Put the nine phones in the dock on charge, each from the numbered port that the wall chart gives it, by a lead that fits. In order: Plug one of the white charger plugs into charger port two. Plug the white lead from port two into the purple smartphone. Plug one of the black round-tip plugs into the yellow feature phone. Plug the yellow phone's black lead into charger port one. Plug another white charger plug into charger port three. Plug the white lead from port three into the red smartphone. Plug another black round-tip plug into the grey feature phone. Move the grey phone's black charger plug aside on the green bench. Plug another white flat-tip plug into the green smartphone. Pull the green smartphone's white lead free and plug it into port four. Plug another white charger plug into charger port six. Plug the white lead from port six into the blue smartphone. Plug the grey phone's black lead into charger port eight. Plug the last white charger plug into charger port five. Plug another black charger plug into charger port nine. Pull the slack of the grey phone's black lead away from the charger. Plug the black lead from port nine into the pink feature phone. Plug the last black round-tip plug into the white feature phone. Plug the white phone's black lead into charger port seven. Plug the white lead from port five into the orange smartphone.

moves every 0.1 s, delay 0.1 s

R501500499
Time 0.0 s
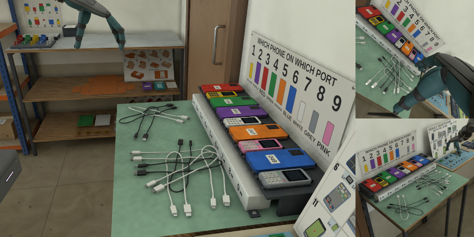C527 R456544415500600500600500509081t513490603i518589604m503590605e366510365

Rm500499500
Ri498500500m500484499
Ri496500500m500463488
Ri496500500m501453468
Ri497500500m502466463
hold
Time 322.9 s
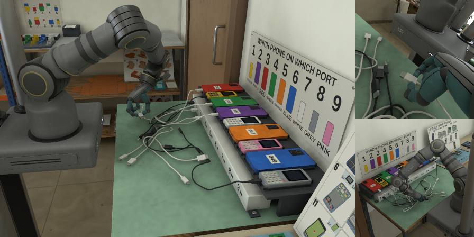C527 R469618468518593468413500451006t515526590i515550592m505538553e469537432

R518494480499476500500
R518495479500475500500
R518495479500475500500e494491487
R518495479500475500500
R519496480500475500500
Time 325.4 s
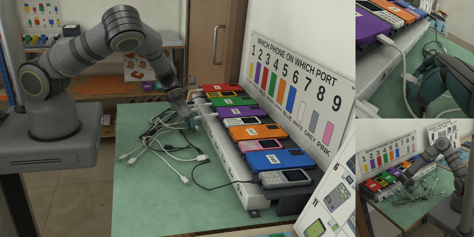C527 R514625460537593506518500402005t514526591i515550592m505538553e469537422

hold
R500500500
Ri500493496
hold
hold
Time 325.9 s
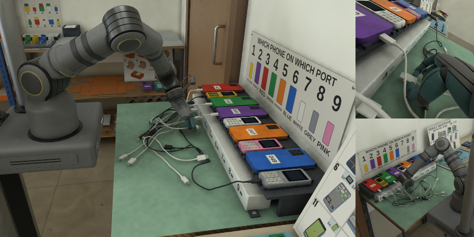C527 R514625461537593506518500402005t514526591i515550592m505538553e469537423

hold
R507499501500501499500
R513499501501502498500
R515500502501503498500
R513500501501502498500
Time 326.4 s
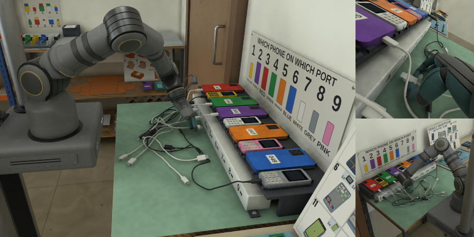C527 R517625461539592506516500401006t514526591i515550592m505538553e470538424

R510500501
R508499501
R506499501
hold
Rt502508497i502491496
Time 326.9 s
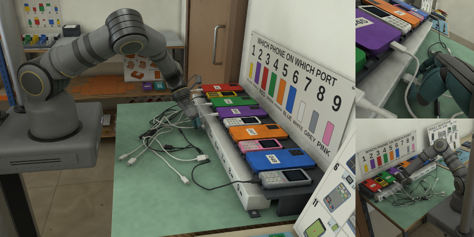C527 R520625461540592506515500401006t514526591i515550592m505538553e470539424

Rt502509496i502490495
Rt502511495i502489494
Rt502512494i502488493
Rt502513494i502487493
Rt503519489i504481487
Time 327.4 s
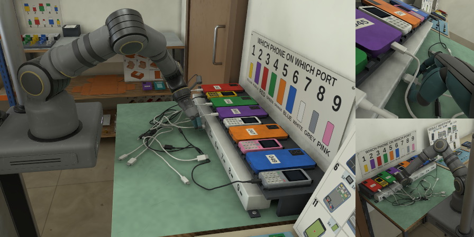C527 R520625461540592506515500401005t514526590i517550592m505538553e470539424

R502500501t504523486i503478483
R503500503t504523485
R504501502i503477482
R505501502t506524485i505477482
R507501503i505476481
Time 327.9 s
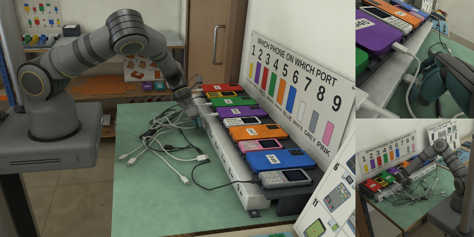C527 R520625462540592506515500401004t512527591i515550593m505538553e470539425

R508500503
R509500503
R509500502
R509500502
R509500502
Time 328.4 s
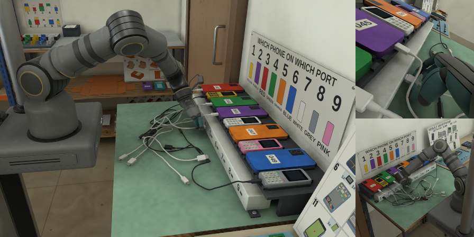C527 R522625462540592506515500401005t512527591i515550593m505538553e471540425

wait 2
R505500502t506523485i506477482
Rt505520488i505479485
R506499502t505518490i504481488
Rt505516491i504482489
R503499501t505515492i504483490
R500499500i504484490
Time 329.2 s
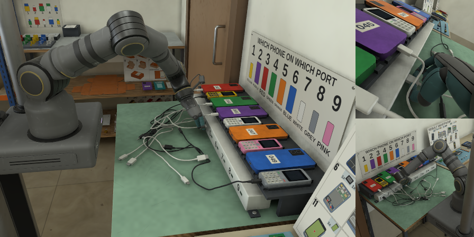C527 R522624462540592506515500401005t511527591i515551593m505538553e471540426

R498499500t505514493
R497499499i503485491
Rt504513493
hold
Rt503513494
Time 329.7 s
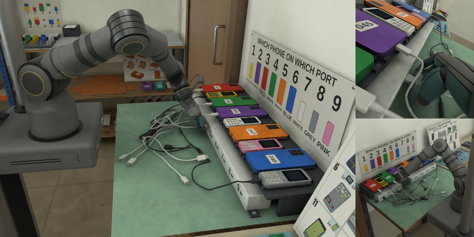C527 R522624462540592506515500401005t513527591i516550593m505538553e471539425

R499499500
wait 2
Rt502511495i501488493m500500501
Rt501504497i500496496m500499504
Rt501496499i499506498m500499507
Rt500493500i499509498m500501506
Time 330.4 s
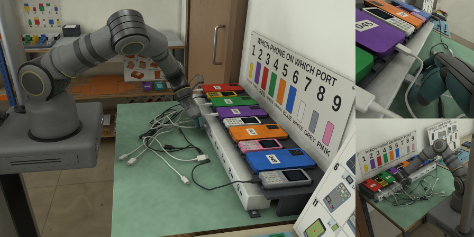C527 R522624462540592506515500401006t514526590i515552592m505537557e471539425

Rt500492501i498509499m500500505
Rt500495500i499505500m500500504
Rt500497500m500499502
Ri500499501
Ri500499500
hold
R497495499
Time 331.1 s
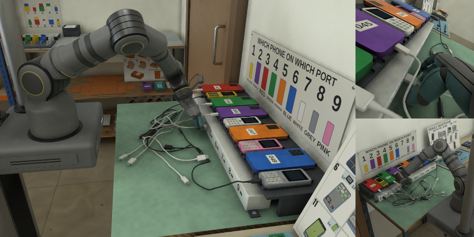C527 R521624462540592506515500401017t514518591i514559591m505536562e470539425

R492485498t501500500
R487476489t500501500e487482486
R483473476500498501500
R482477460499496502500t500501500
R484483448499494502500
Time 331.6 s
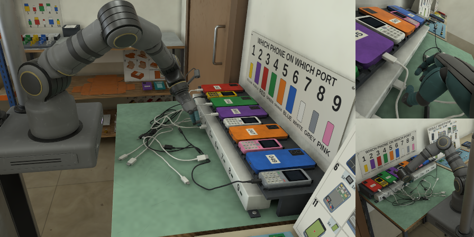C527 R517616456539592507517501401016t514519591i514559591m505536562e464531418

R488490442499494502500e464473463
R492495439499495502500e464478465
R494499439
R496503439
R497504444500499501500
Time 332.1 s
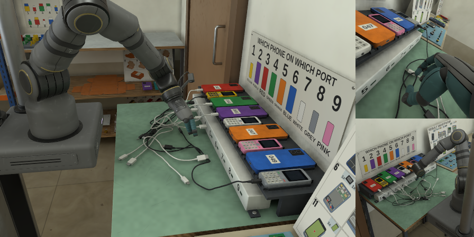C527 R513614432537593509523500403016t514519591i514559591m505536562e450522405

R498505452
R498503465
R499502479e492499492
R500501491
hold
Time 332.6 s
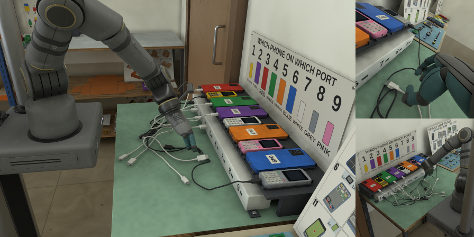C527 R512616418536593509524500403016t514519591i514559591m505536562e444520401

hold
hold
R504504500504500501500t500501500i500499500
R508509500510499502500t500504499i500497499m500500498
R511514500515499504500t500501500i500499500m499500500
R513517501519498505500t500503499i500497499m500500499
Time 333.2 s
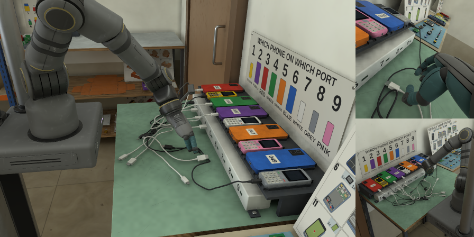C527 R514617419535593515524506403013t514521590i514557591m505536561e444522398

R514517501519498505500t500499500i500500501m500500501
R513516501518498504500t500502499i500498499m500500499
R510515501513498502500t500500501i500501501m500500501
R506515501508499501500
R502513504502500500500
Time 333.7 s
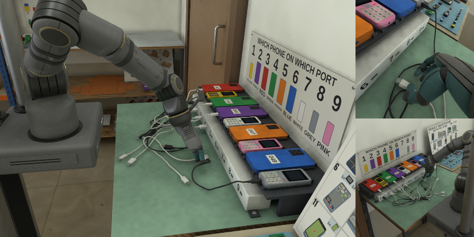C527 R518624420528589537526530408011t514523590i514556591m505536562e445528391

R500511506499500500500t500499500e508508499
R499508507495500499500
R498506505493500498500
R499503503
hold
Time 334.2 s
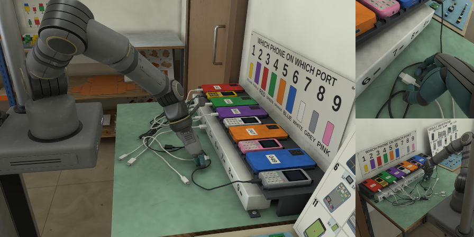C527 R518628422529590533526526407012t514522591i514557592m505536562e449530392

hold
Rt500503500i500497500
Rt500505500i500495500
Ri500495500
Ri501495500
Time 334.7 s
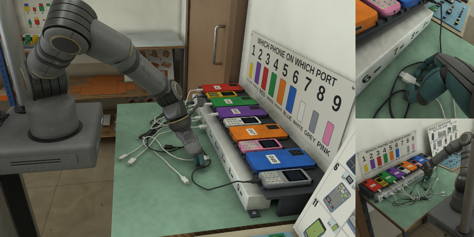C527 R518628422530590532526525407008t514525591i515554592m505536562e449530392

Ri501495500
Rt500499499i500498499
Rt501503498i501495497m500500498
Rm500500497
hold
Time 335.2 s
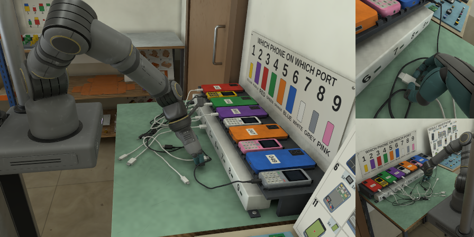C527 R518628422530590532526525407005t514525590i515550591m505536561e449530392

Rm500500497
hold
Rm500500497
hold
hold
R501500501495501499500m500500499
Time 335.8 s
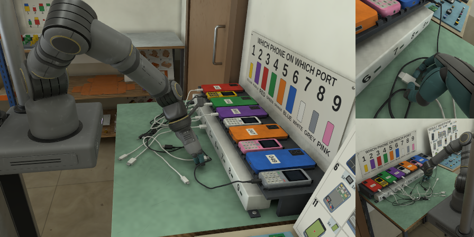C527 R518628422530590532526525407005t515525591i516550591m505536556e449530392

R502500502491502498500t500502499i500500499m500500502
R502501502488502497500t500499500i499504500m500500505
R501502502487501496500t500497500i499506500m500500505
R500502502486500496500m500500504
R500502501486500496500
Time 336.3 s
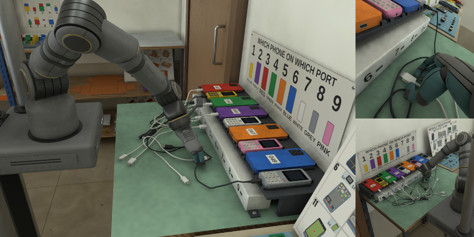C527 R519629422534592518525509404010t515523590i515555591m505536561e454531397

R501501501489500497500
hold
hold
hold
R500500500
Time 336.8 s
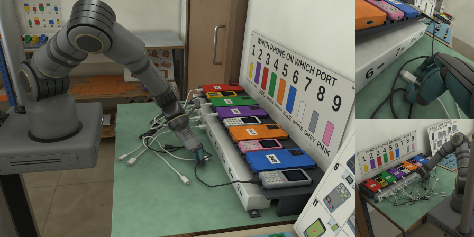C527 R519629422537593509525499403011t515523590i515556591m505536562e457532400

hold
Rt499500500
R500500500501500501500
R502501499504503501500
R503501499508505502500
R503501499508505502500
hold
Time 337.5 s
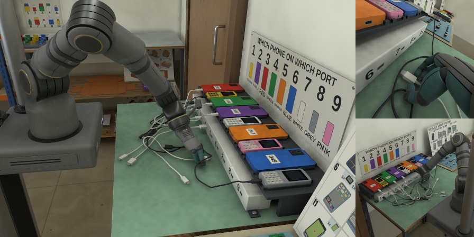C527 R519629422536593512522505403011t514523590i515556591m505536562e456532399

hold
hold
Ri500500501
Rt501503500i500498501
Rt501505500i500496501
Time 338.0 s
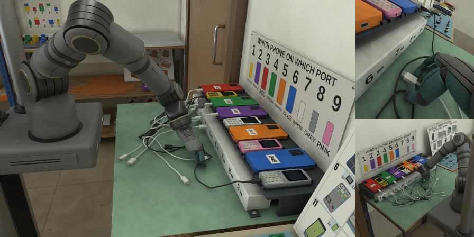C527 R519629422535592515520508402010t514523590i515555591m505536562e456532399

Ri501495500
Ri500495500
Rt500499500i500499500
Rt500502498i500497498m500500499
Rt500504498i501495498m500500497
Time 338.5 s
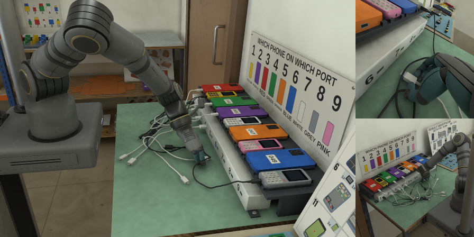C527 R520629422535592515520508402006t515526590i515552591m505536562e456532399

hold
Rt500502499i500497499m500500497
Rm500500497
hold
Ri500498500m500501499
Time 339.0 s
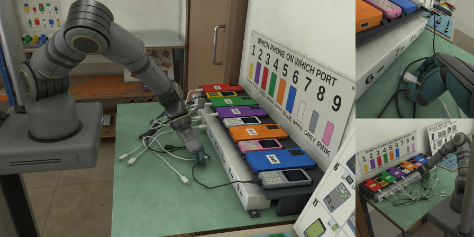C527 R519629422535592515520508402005t514526590i515551591m505536557e456532399

hold
R503500500t501504499i501496499e502503498
R507499501t501506499i501495498m500500498e503505498
R509497502t501507498i501494497
R509494504499501500500t501505498i501495498m500500498
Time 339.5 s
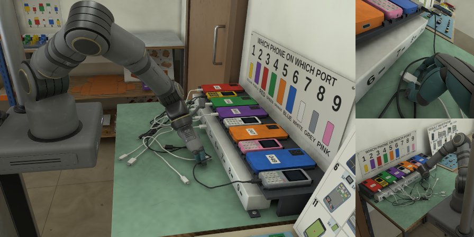C527 R521629422535593515520508402005t515526591i515550591m505537555e457533398

R504491507497501500500m500501498
R500490510494501499500
R497490512492501499500t500505498
R494492514490502500500
R494494512491502500500
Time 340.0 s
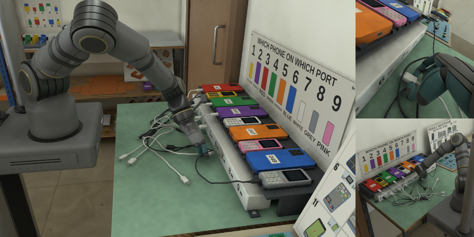C527 R521626426536593507519500402006t515526590i516550592m505538553e459532403

hold
hold
hold
hold
hold
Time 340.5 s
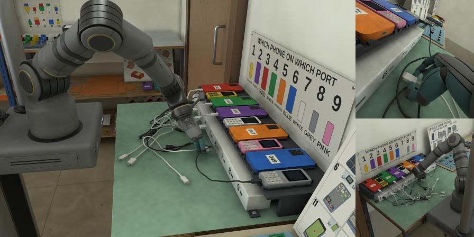C527 R520625428536593501518495402006t514526590i516550592m505538553e461532405

hold
R497500500500500504500
R494501499499501509500
R489501498498501512500
R486501497498501513500
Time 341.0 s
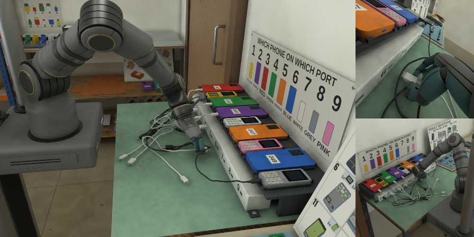C527 R518625428529596500517495402006t514526590i516550592m505538553e461532406

R486498497
R488495498500500503500
R493493499501500496500
R499492500502500490500e492493497
R508494501502500488500e497497498
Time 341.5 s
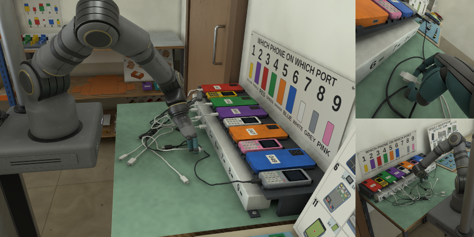C527 R514624427527596500517495402006t514526590i516550592m505538553e458530405

R514498502502500489500e502503499
R516504502501500492500
R514507502
R509506501
hold
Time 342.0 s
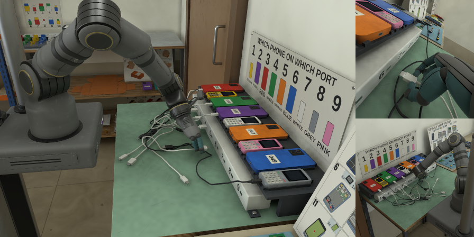C527 R520624428537593502517495401006t514526590i516550592m505538553e460532405

R502501500500500499500
hold
R500500500
R500500500
R504500500
R510500502501500499500
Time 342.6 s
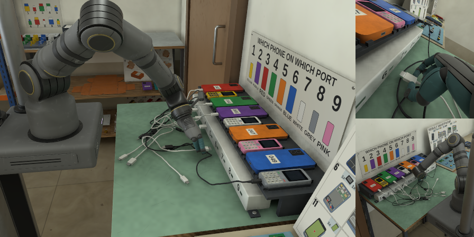C527 R520625428537593502517495402006t514526590i516550592m505538553e461532405

R514500502502499499500
R514500503
R512499502
R510499502
R507499501
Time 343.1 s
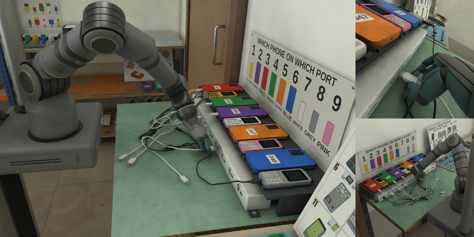C527 R525625429538592503517496402006t514526590i516550592m505538553e462534406

hold
R503500500t501506498
Rt502507497i501493497m500500499
Rt502508497i501492496
Rt502509496i501491495
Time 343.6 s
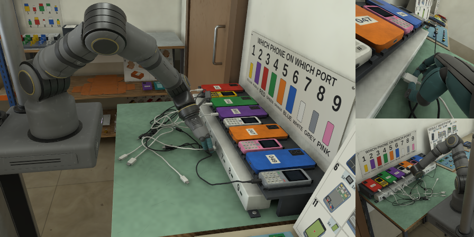C527 R526625429538592503517497402005t513526590i516550592m505538553e462534406

Rt503512494i502488493
R502500500t504519489i504482488m500500501
R503500500t505523486i505479485
R505500500
R506500501t504524485i505479484
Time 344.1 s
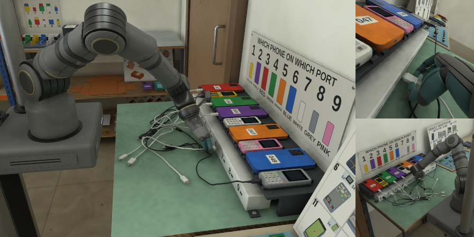C527 R526625429538592503517497402005t514526590i515550592m505538553e462534406

R507500501m500500499
R508500502
R509500502
R509500502
R509500502
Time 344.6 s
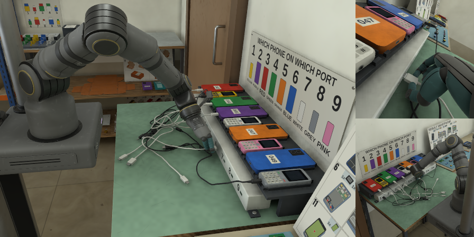C527 R527625430538592503517496402005t512527591i515550592m505538552e463535407

R508500502
hold
hold
R506500501
hold
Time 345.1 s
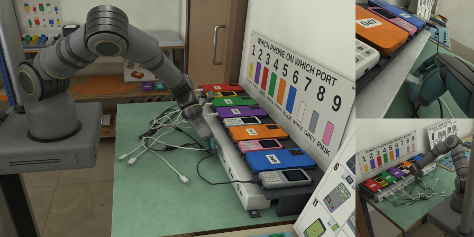C527 R528625430538592503517497402005t511527590i515551592m505538552e464535407

hold
Rt507520487i505481487
R506499501t507518490i504483490
Rt506516491i503485491
Rt506515492i503486492
R504499500t506514493
R500499499t506513493i503487493
R498499499i503488493
